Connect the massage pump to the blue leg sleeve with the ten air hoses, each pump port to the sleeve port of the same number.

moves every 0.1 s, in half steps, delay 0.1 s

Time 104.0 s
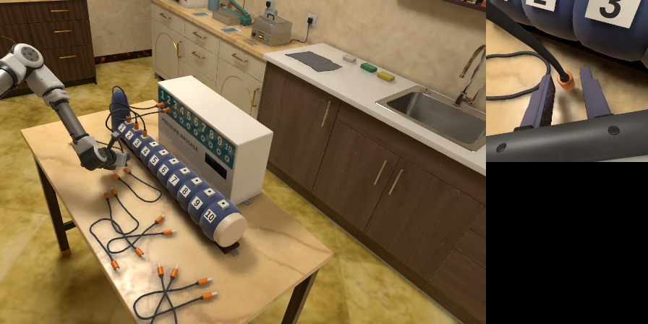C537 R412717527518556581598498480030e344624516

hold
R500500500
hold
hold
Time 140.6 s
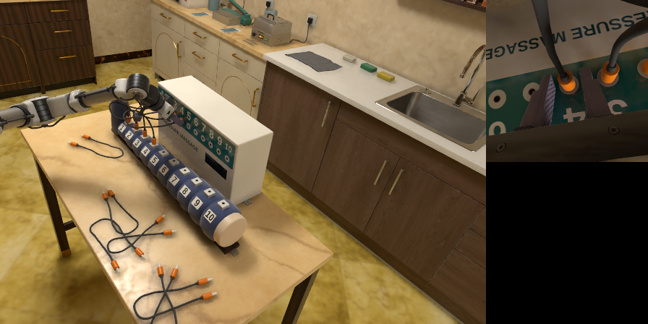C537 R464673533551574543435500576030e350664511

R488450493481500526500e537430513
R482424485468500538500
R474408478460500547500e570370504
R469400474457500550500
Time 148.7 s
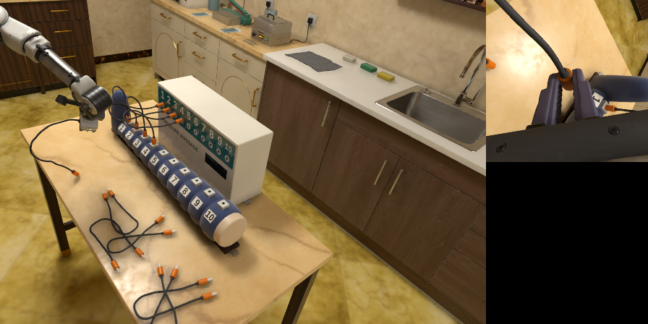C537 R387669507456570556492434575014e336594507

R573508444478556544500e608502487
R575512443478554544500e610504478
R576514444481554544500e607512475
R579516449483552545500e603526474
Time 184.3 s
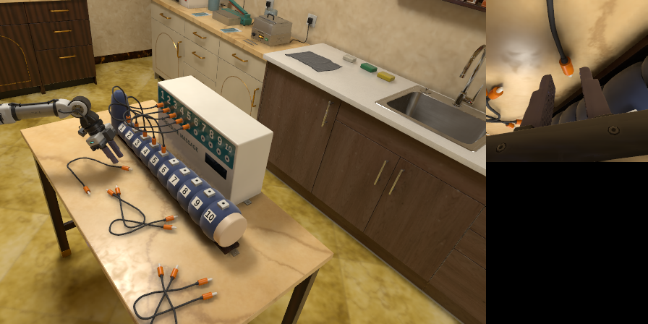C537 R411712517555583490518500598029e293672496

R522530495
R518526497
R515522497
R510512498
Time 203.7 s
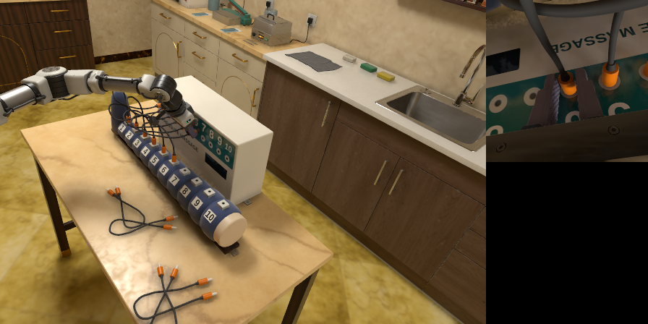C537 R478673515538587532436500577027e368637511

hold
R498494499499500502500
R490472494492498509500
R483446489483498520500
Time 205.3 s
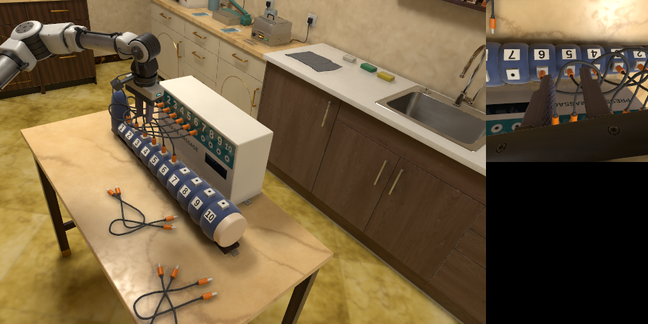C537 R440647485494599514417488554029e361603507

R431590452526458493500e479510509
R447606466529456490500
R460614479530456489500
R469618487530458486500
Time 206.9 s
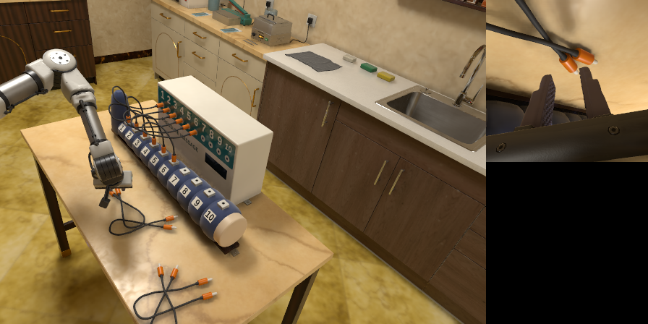C537 R420712476488584553402500478029e375622507

R498502514496478499500
R499502507498490499500
R498504512498486499500
R496510517498476499500
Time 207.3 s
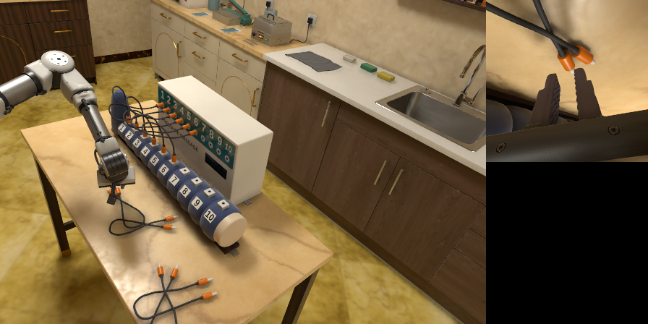C537 R420712478483585550405500468018e373624508

R495516522498476499500e490510505
R493524520498486499500
R492526519500494500500
R491526514
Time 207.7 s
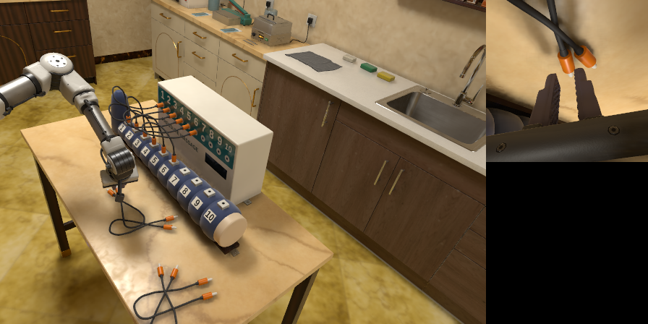C537 R418716483477586546411500455018e371626509

R491526514
R493524512
R496516507
hold
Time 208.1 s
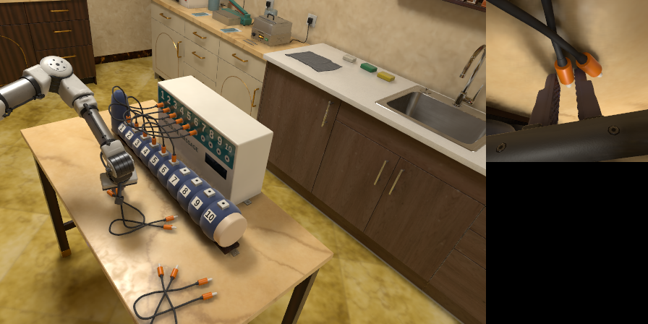C537 R417721485477586546411500455018e369630510

R504500493
R507500482
R508500478
R508500478e521502491
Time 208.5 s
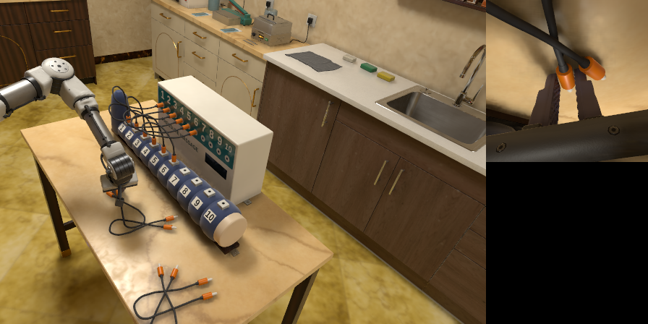C537 R418722482477586546411500455018e371631510

R504500485e511496496
hold
hold
R500500500500500500482
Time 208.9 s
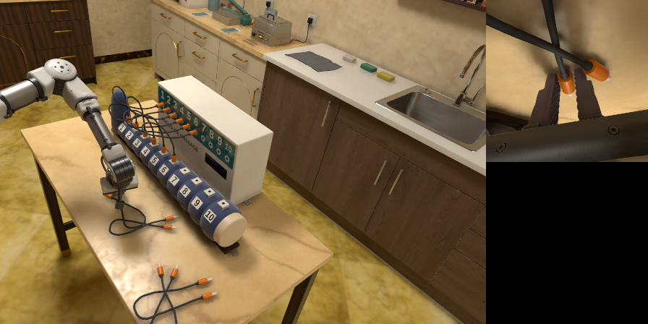C537 R418722481477586546411500455018e373630509

hold
hold
hold
hold
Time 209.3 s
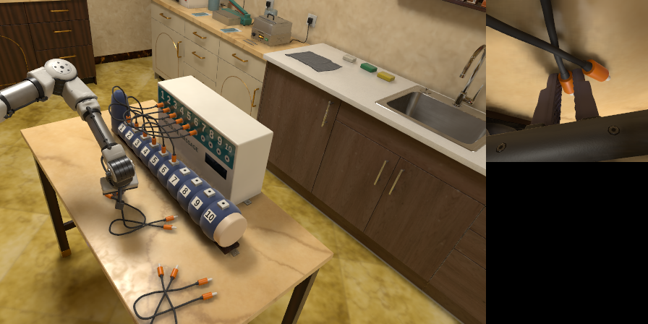C537 R418722481477586546411500455014e373630509

hold
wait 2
R500482500500504500500
R500462500500508500500
R501440498500510500500
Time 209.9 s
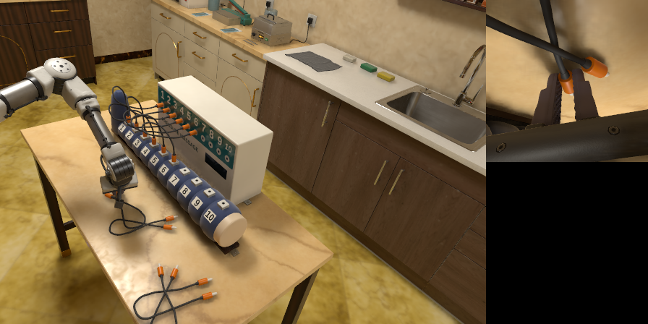C537 R419718481479586547410501457014e372628509

R503426497499512502500e484448500
R507414495497512500500e481438497
R509406492500512500500e484438494
R509402489500510500500e484442491
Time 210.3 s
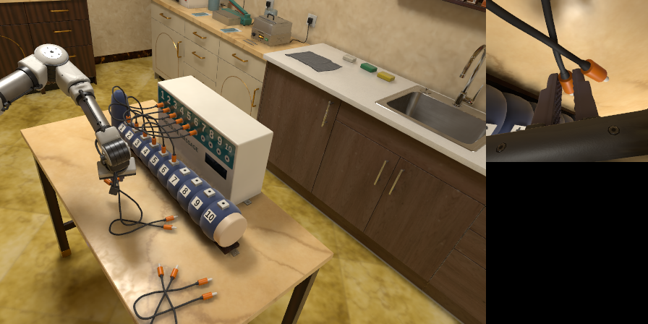C537 R419703480482586547407500465014e369620509

R510400488500510500500e486444488
R510398488499510502500e483444489
R512398489500510500500e486448486
R512400489500510500500e484448484
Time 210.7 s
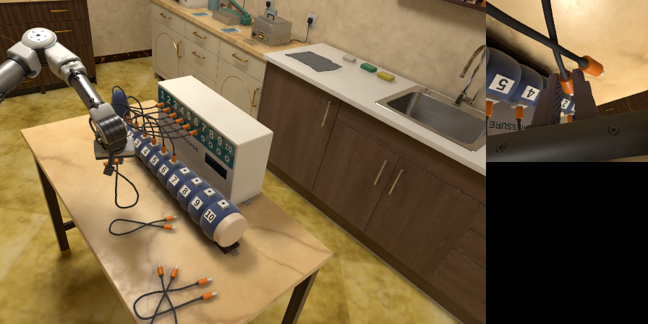C537 R421682477486586548404500472014e365607507

R513400488500510500500e486450483
R510398488502510501500e487452481
R510402488502508501500e489458483
R509416489500508500500e490464484
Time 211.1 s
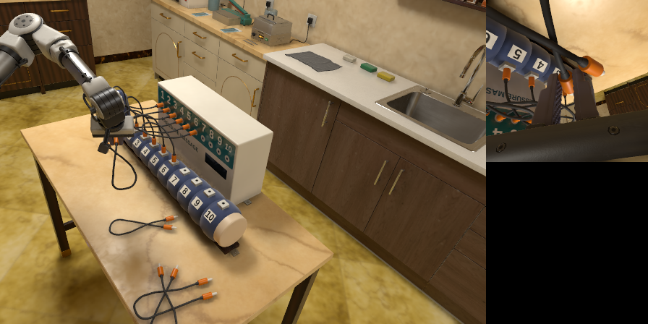C537 R424658474490586550402500480014e361595503

R509434492500506500500
R505464497
hold
R500500500
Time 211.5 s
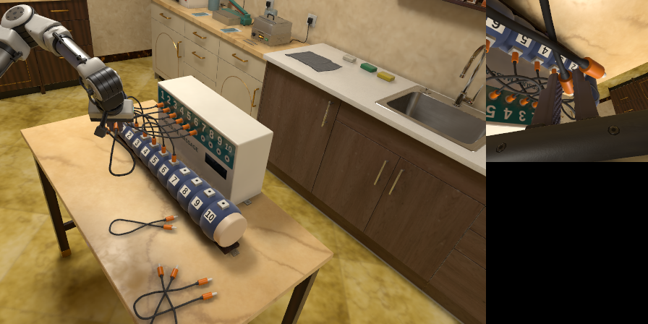C537 R425649473491586550402500483014e361591501

hold
hold
hold
hold
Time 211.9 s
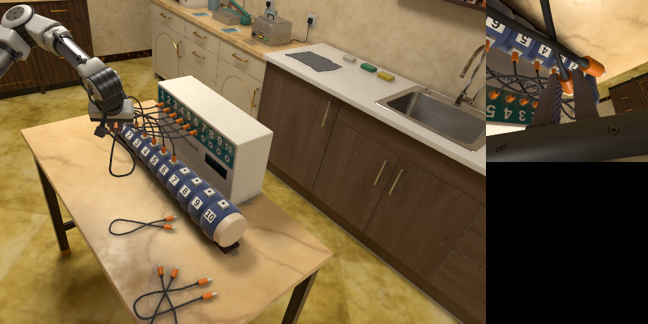C537 R425649473491586550401500483014e361591501

R500502500
hold
hold
hold
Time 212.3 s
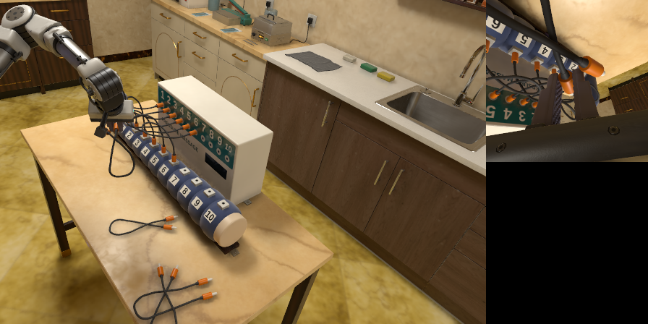C537 R425650473491586550402500483014e361591501

R493522512497508500500
R485546527494516500500
R478570542493522502500
R476582547490526502500
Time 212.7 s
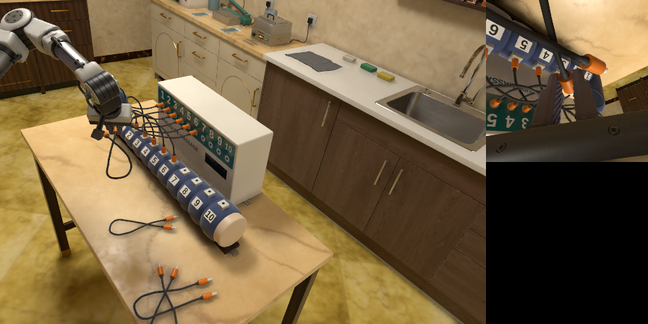C537 R422658478496587548400499492014e355597506

R473590551490528502500e429554534
R473590551492530501500e427552527
R474590549493528499500e427554525
R477590546493526499500e432554519
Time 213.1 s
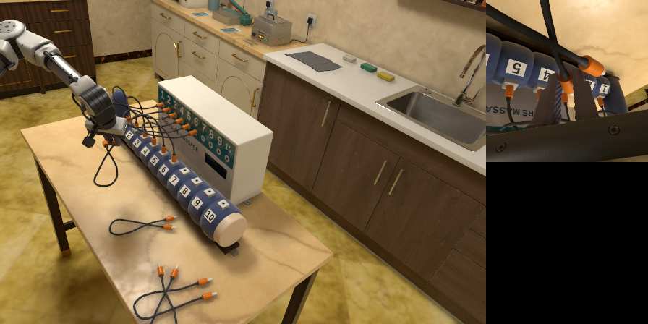C537 R417677489505590543401499513014e340609513

R481592539496522499500e450554513
R485592530497516500500e467550511
R489592522497510500500e481550510
R490592521498508499500e482548509
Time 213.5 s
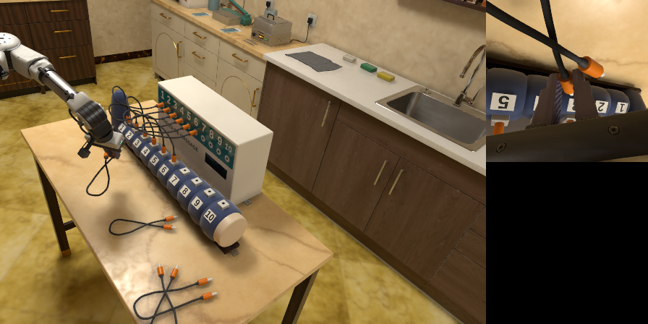C537 R414694495510591540403499525014e333617515

R490590518498508499500e488548505
R491586516500508500500e493546505
R494572510500506500500e500540503
R496558505
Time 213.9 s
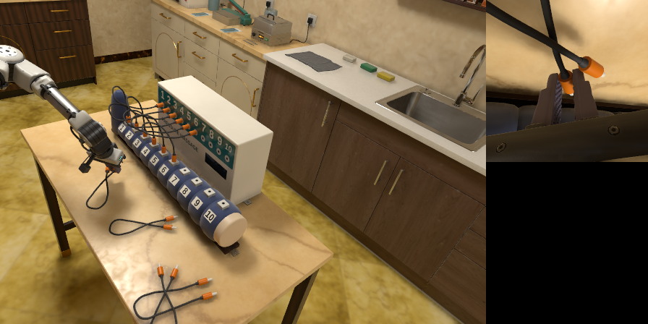C537 R413714499512591539405500530014e331629516

R499542502
R499528502500500500515
R500514500
hold
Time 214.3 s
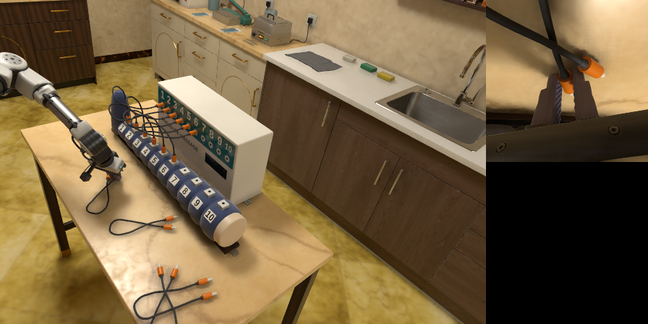C537 R412721499513591539405500531014e331634517

hold
hold
hold
R500498500
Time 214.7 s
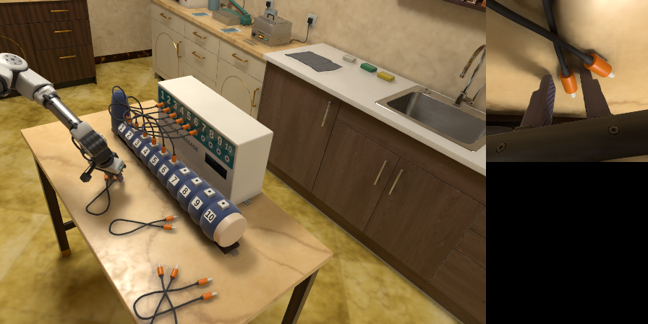C537 R412721499513591539405500531029e331634516

R498486496500498500500
R496474489502492501500
R492464485504478501500e517486501
R487462484507464501500e534488500
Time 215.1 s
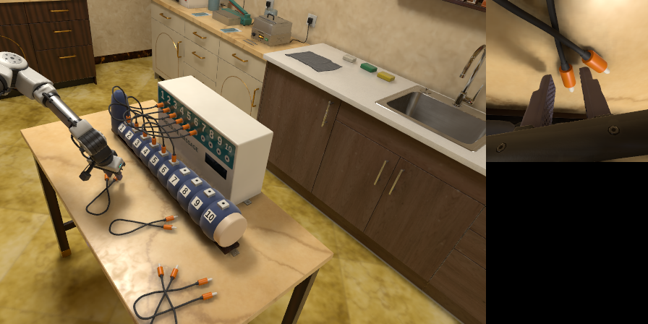C537 R412717498511591540404499527029e331633517

R485472490512446502500e548502502
R483484496517436501500e561520499
R484494500518440500500e554528498
R487498500517454499500e541522498
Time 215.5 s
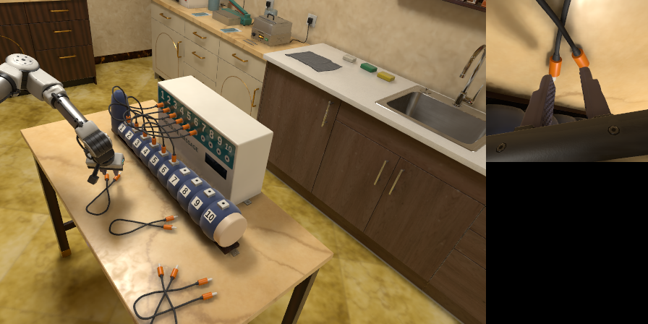C537 R408712496490586549401499483029e343635516

R492498501511474499500
hold
hold
hold
R489518501502498501494
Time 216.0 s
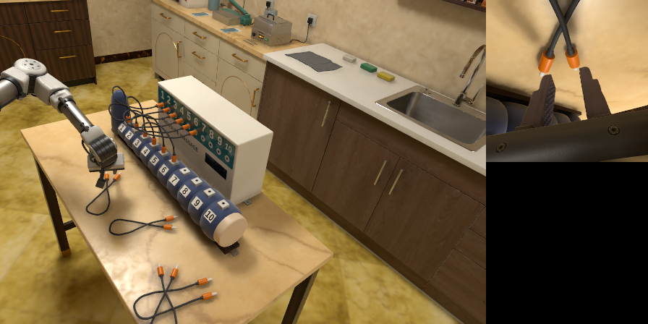C537 R407712496485584552404500472029e346636516

R480534502504496501500
R485528503
R493512502
R496512505
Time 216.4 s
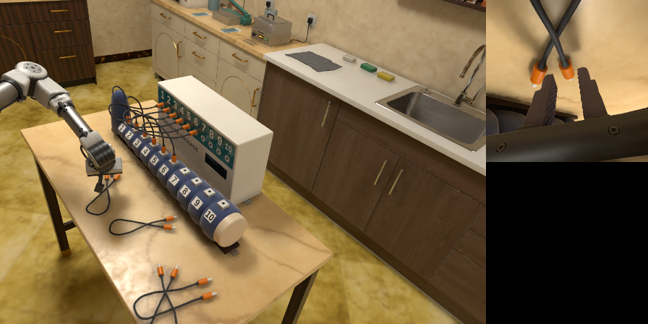C537 R404716497483583554405500470023e345639516

R494522510
R494526513502500501500
R494522513
R496512507
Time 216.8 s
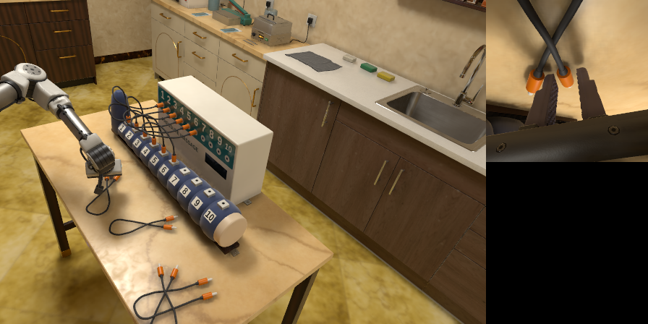C537 R403720498483583554405500470023e344641516

hold
R499504502500500500477
hold
hold
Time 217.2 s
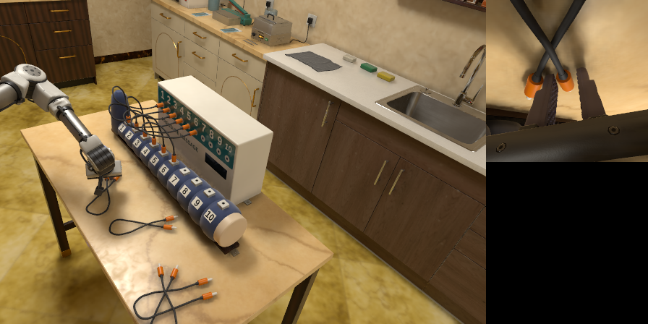C537 R403721499483582554405500470023e344641516

hold
hold
hold
hold
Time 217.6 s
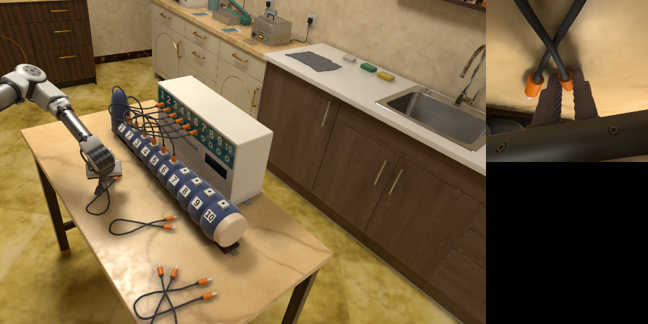C537 R403721499483582554405501470014e344641516

hold
R502488501e502484501
R506470502497504500500
R519452503497514500500
R530448502496524502500
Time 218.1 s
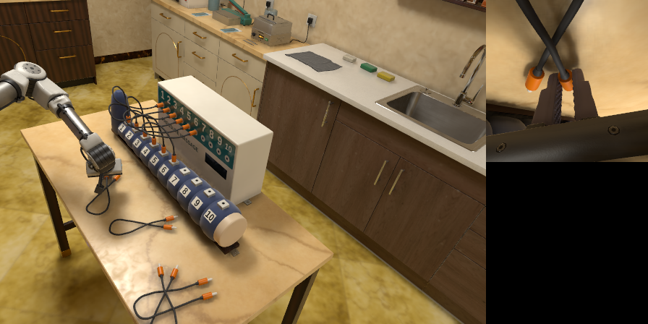C537 R404718500485583554404500472013e343637516

R548462499494540500500
R563480493494554500500e506466500
R572494492496562499500e510470498
R572500492498562499500e510474498
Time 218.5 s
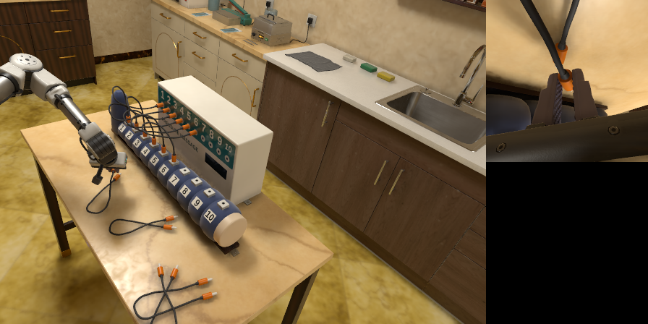C537 R413711499498584554400499498013e344632516

R566512490501554498500e515492497
R556522487504544498500e520504498
R539534488503528497500e520516498
R519538493501514498500
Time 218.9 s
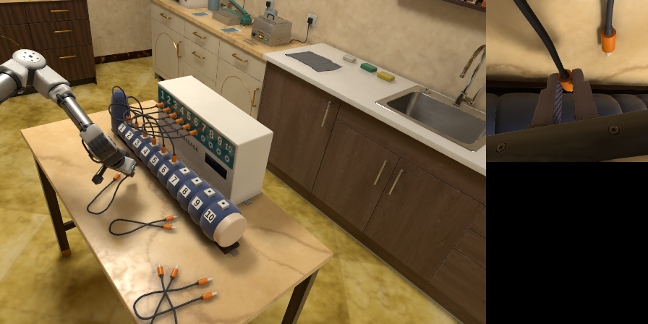C537 R427713497519584551407499536013e348629516

R505538497
R501530498500502500516
R500516500
hold
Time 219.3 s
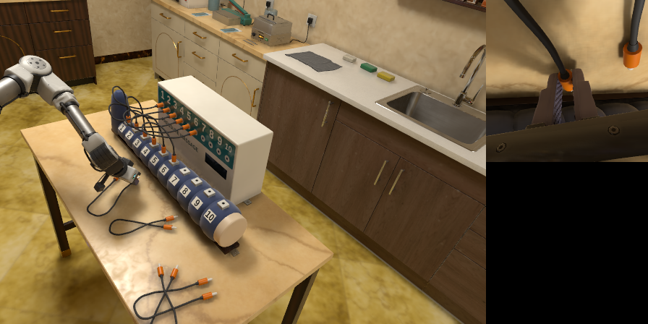C537 R429720496523583550409500542013e350634516

R499500502
hold
hold
R498498499
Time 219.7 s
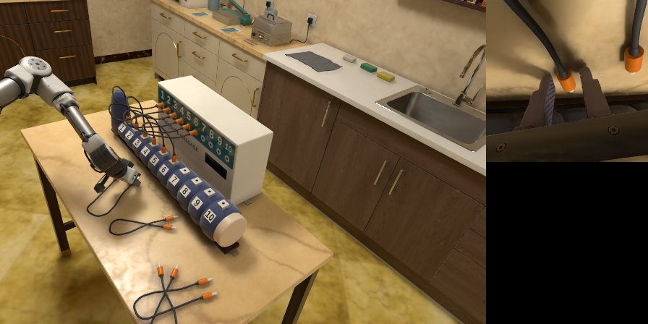C537 R429721496523583550409500542029e350634516

R497490495
R495480488500498500500
R491470482e500478500
R484466481500498500500
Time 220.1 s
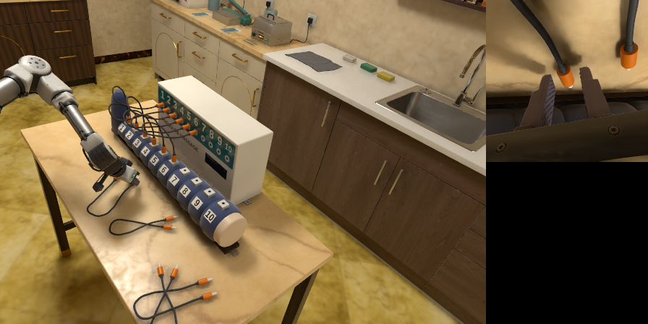C537 R428718494523583550409500542029e349633516

R454470495499492502500
R424480509497488500500
R419488518497488500500e425482502
R435492515499490502500e439482501
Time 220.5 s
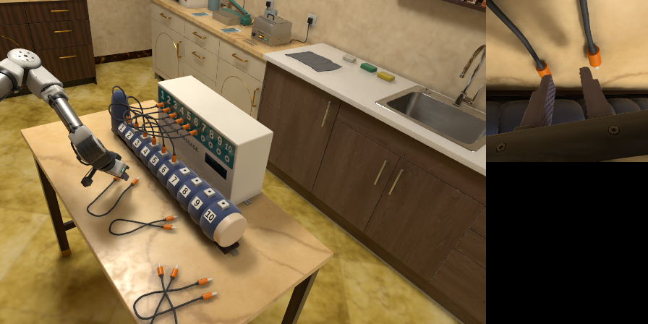C537 R415712495520584551407500536029e338628516

R464496509e466488500
R486500504e490492499
Re500498500
hold
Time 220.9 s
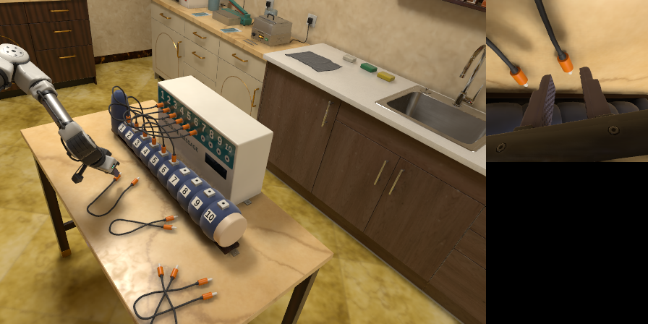C537 R410712496518584551406500534029e334626516

R503502500501498498500
R505516507507492498500
R508532512511486496500
R508538515510488498500
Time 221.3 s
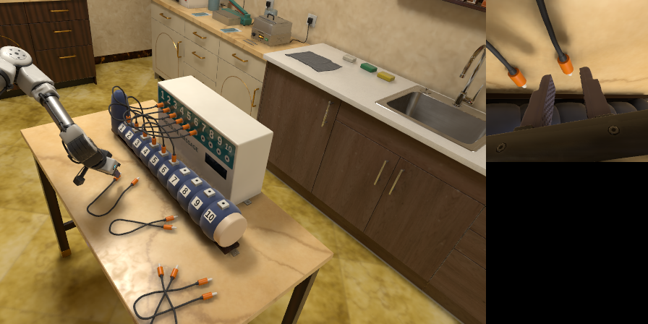C537 R411715497516582555404500528029e338630517

R507532516507494498500e517524501
R504526517e507510501
R503522515
R502512510
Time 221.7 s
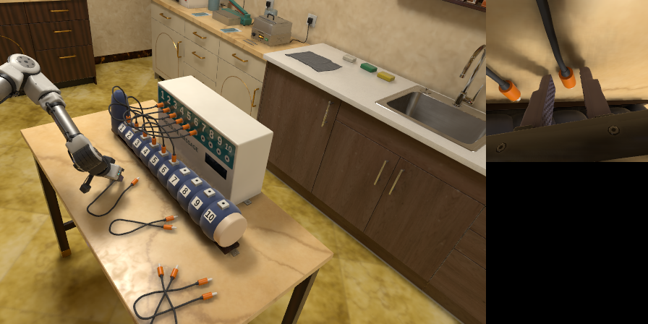C537 R412721500515580558403500526029e340634517

hold
R500504503500498500470
hold
hold
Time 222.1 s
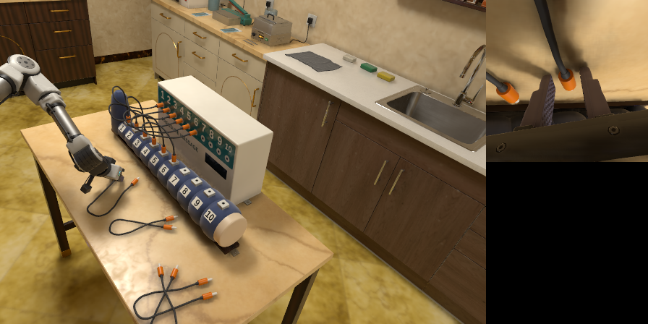C537 R413721500515580558403500525029e340634517

hold
hold
hold
hold
R497504503499500502500
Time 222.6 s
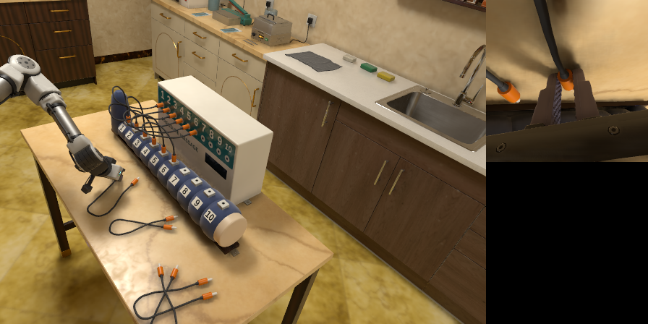C537 R413721501516580558403501525014e340634517

hold
hold
hold
R499484502500502503500
R498462499502504507500
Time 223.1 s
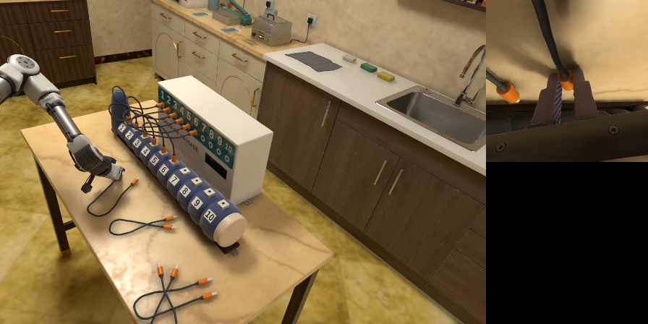C537 R413721501516580558403501526014e340634517

R502434491506512515500e513444498
R503418481508522525500e528420492
R503412469510534537500e550408482
R504418459513542550500
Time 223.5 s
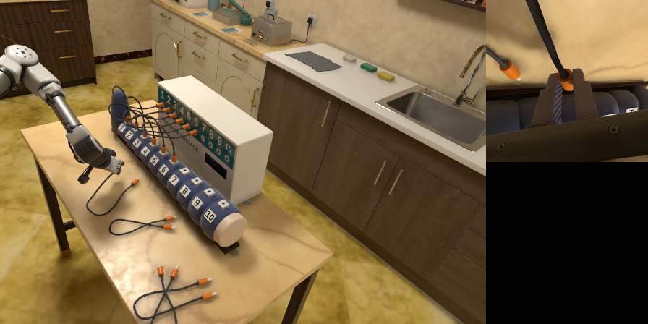C537 R413709499513580559407490534014e342624516

R505422454512548557500
R506424453511548559500
R504426451508546559500
R504428449507546560500e553466474
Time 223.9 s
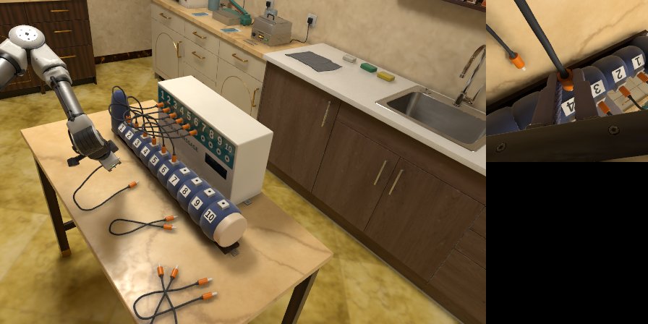C537 R414691488502577564438450561014e358603508

R508430450505546562500e553480477
R512434452502546562500e555474468
R518442450501546564500e562468461
R525450448498544564500e567476457
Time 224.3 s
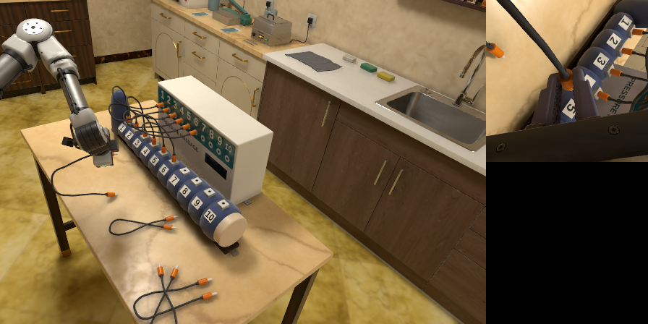C537 R415678479492573567482433572014e366600504

R535462449497544566500e577490455
R544472451494544566500e579488446
R555486450491542566500e585500443
R565496450490540565500e586516442
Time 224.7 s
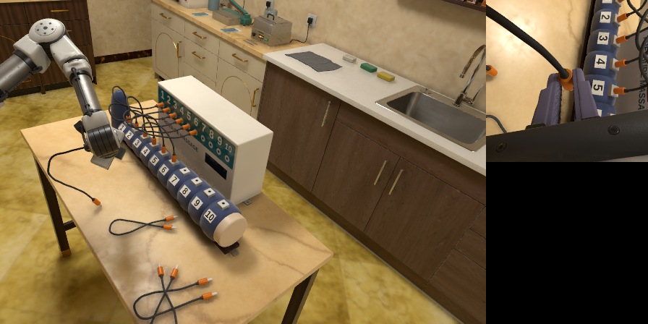C537 R423669467480568571543441568014e386596491

R575506458490538565500e585520436
R582514467488538561500e579514428
R588518485488534555500e567516433
R590522508488528548500e555524444
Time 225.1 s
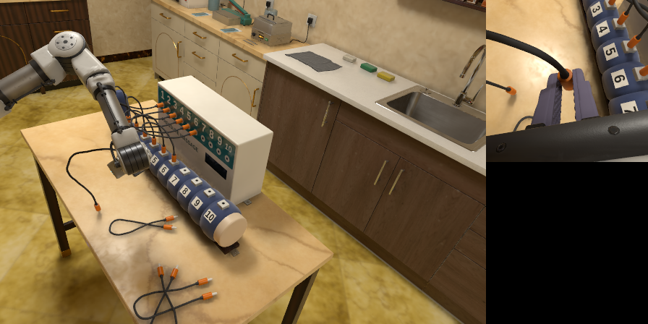C537 R439671459470562572580475554014e403600477

R585524535490518533500e538528464
R575524553493512520500e525530482
R566522564497508510500e517530496
R560520566498506506500e514530499
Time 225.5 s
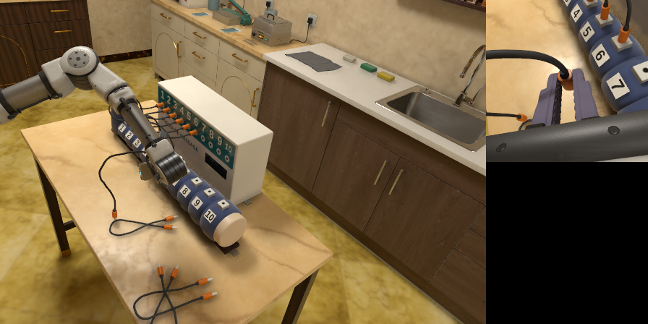C537 R454675464465559573589496546014e408605472

R550518558500504503500e513526498
R539516546500502503500
R522508527500502500500
hold
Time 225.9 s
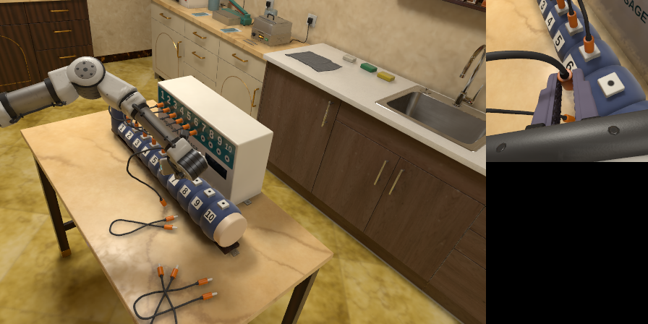C537 R465678475464558573590501543014e411610471

R500498503
hold
hold
hold
